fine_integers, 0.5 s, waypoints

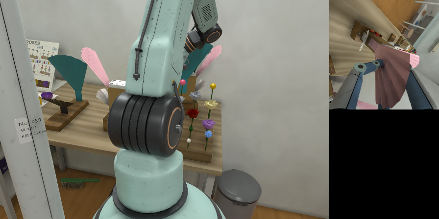R 386 -275 253, 47 57 -68, 49 47 73, 0, tips 0 -11 147, 7 3 146, -5 3 147. Base. Camera -376 212 570, 71 -51 -47, -55 -83 7
38602,-27509,25323,9986,24819,11160,16,0,-1106,14717,655,330,14616,-511,286,14658,0,0,0

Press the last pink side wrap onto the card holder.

38780,-27336,25391,9903,24682,11364,0,0,38,14177,-245,-93,14010,578,-256,13971,32,3,1
